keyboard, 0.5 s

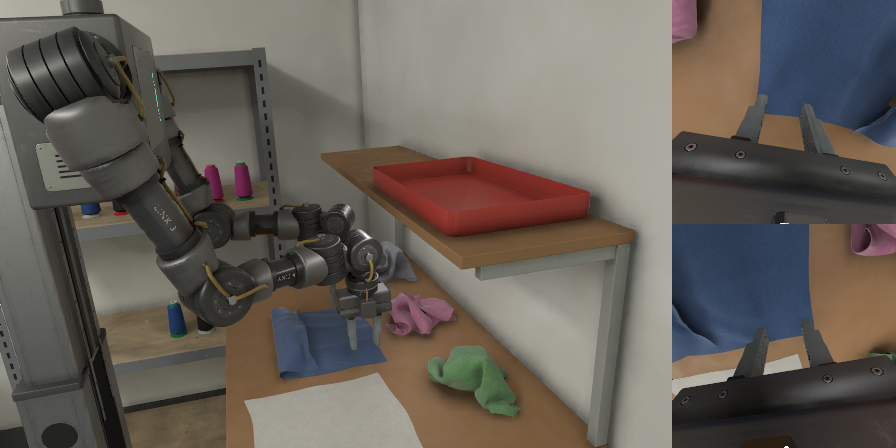R 25 550 912, -1 100 0, 98 0 22, 41. L -17 551 1129, 0 100 0, -98 0 -21, 40. Base. Camera 592, -2 30 95, 100 7 0

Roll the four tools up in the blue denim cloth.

R> d22 f12 w1 L> d21 f12 w8
